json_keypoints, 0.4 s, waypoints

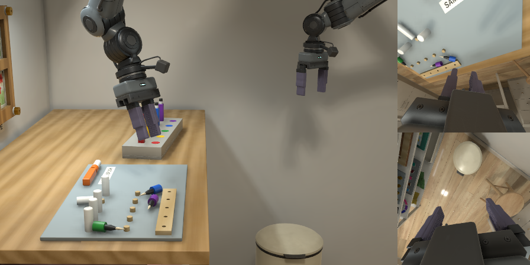R 80 -250 140, 0 0 -100, -17 -99 0, 94. L 100 469 131, -36 -1 -93, 3 -100 0, 29. Base. Camera -761 1309 437, 63 -74 -25, -76 -65 0
{"right": {"points": [80.1, -250.2, 259.5, 90.1, -193.6, 139.7, 70.7, -306.0, 139.3]}, "left": {"points": [143.5, 470.6, 242.8, 100.5, 444.9, 131.1, 99.2, 493.5, 131.0]}, "base": [0.0, 0.0, 0.000]}

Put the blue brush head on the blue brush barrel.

{"right": {"points": [80.0, -250.1, 259.5, 90.0, -193.5, 139.7, 70.6, -305.9, 139.2]}, "left": {"points": [118.0, 509.2, 222.7, 86.2, 465.4, 112.9, 63.7, 508.5, 113.0]}}
